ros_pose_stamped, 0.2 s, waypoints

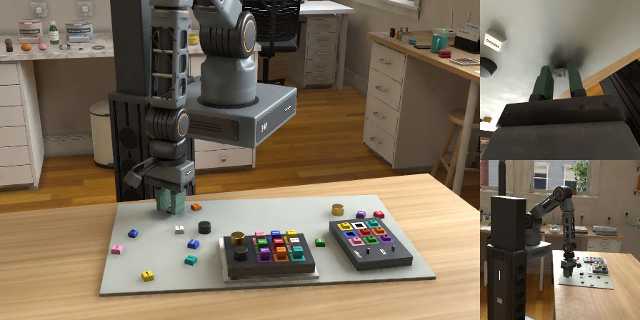R 75 -320 826, 0 -1 -100, -100 9 0, 27. Base. Camera 664 -1268 1392, -38 84 -38, 91 41 1
pose: {position: {x: 0.0746, y: -0.3201, z: 0.8262}, orientation: {x: 0.673, y: -0.740, z: 0.002, w: 0.002}}
gripper: {position: 0.0273}
base: {forward: 0.0000, left: 0.0000, turn_left: 0.000}

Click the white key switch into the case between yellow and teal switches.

pose: {position: {x: 0.0747, y: -0.3200, z: 0.8266}, orientation: {x: 0.673, y: -0.740, z: -0.002, w: 0.000}}
gripper: {position: 0.0003}
base: {forward: 0.0000, left: 0.0000, turn_left: -0.001}
